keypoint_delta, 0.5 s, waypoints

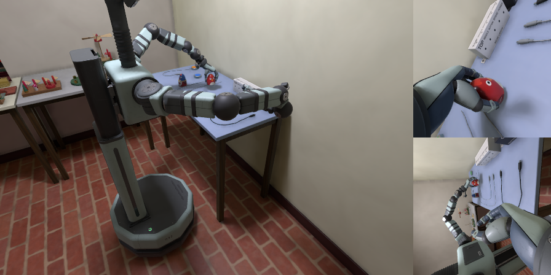R 153 406 917, -75 -50 44, -5 70 71, 6, tips 13 26 104, 13 52 106, 6 37 62, -8 34 55. L 14 587 1469, 1 100 -1, -99 1 -13, 51, tips 13 -6 105, 18 -69 105, 3 -69 105, -11 -64 102. Base. Camera 1416, -2 59 81, 100 3 0

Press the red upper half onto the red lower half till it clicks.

R500500500500497497499503503t500500500i500500500m500500500r500500500 L407446537519499534479499466t501483499i500511499m500507499r500500500 B500500500
